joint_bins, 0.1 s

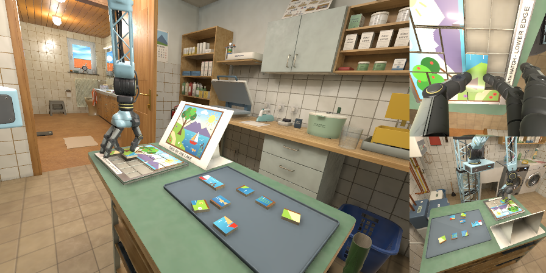R joints 8 43 17 126 -43 17 -118, 564 59 60, 0 0 -100, -96 27 0, 24, tips 0 -25 176, 30 97 176, 0 22 178, -30 94 176. Torso joints 621. Base. Camera 30 -651 363, 84 48 -26, 51 -86 8

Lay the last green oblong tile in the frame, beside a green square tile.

128 128 128 128 128 128 128 15 128 128 128 128 128 128 128 128 128 128 128 128 128 128 128 128
